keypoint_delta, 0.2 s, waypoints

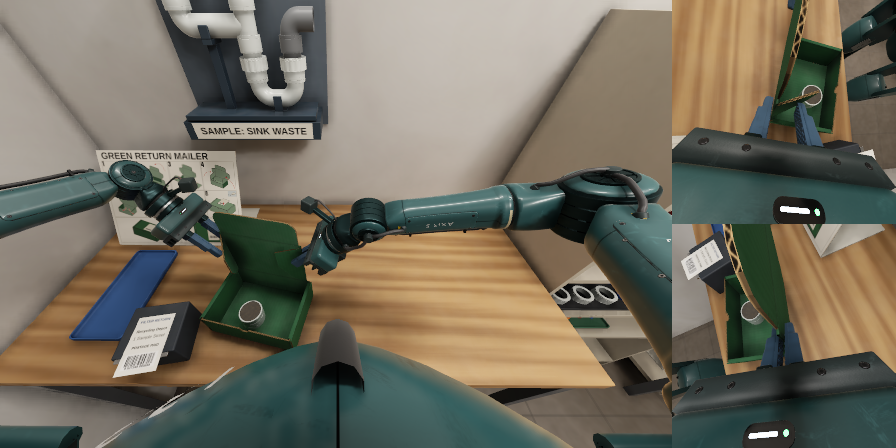R -86 419 305, -68 72 13, 19 0 98, 5. L -267 405 335, 63 77 -14, -21 0 -98, 31. Base. Head 0 45. Camera 583, 0 71 71, 100 0 0

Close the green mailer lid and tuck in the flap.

R499503501505506505503506495 L485456510485511489490511515 B500501500 E497500
